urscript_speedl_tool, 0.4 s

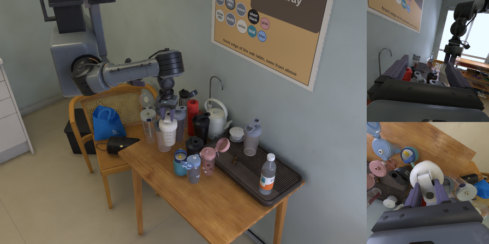R -98 1123 1462, 0 100 0, -97 0 26, 34. L -204 1056 1708, 82 -17 -54, -55 0 -84, 94. Base. Camera 1410, -1 62 78, 100 2 0

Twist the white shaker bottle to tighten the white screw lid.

speedl(in_tool([0.000, 0.001, 0.128, -0.01, 0.00, 0.22]), a=5) # right
rq_move(254) # right
speedl(in_tool([0.000, 0.000, 0.000, 0.00, 0.00, 0.00]), a=5) # left
rq_move(0) # left
set_base([0.000, 0.000, 0.000])
